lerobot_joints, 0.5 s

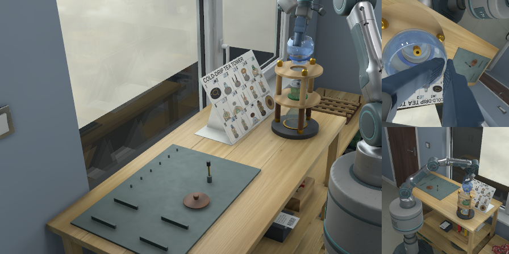R joints 47 39 58 15 104 -53, 472 -380 395, -5 42 -91, -12 90 42, 4. Torso joints 205. Base. Camera -195 1255 946, 52 -72 -46, -82 -57 -4
{"j1.pos": 46.8, "j2.pos": 38.5, "j3.pos": 57.8, "j4.pos": 14.9, "j5.pos": 103.8, "j6.pos": -53.5, "grip.pos": 5, "t1.pos": 205.0, "forward.pos": 0.0, "left.pos": 0.0, "turn_left.pos": 0.0}

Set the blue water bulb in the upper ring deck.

{"j1.pos": 46.8, "j2.pos": 39.0, "j3.pos": 59.3, "j4.pos": 14.7, "j5.pos": 101.7, "j6.pos": -54.0, "grip.pos": 0, "t1.pos": 205.0, "forward.pos": 0.1, "left.pos": 0.0, "turn_left.pos": 0.0}
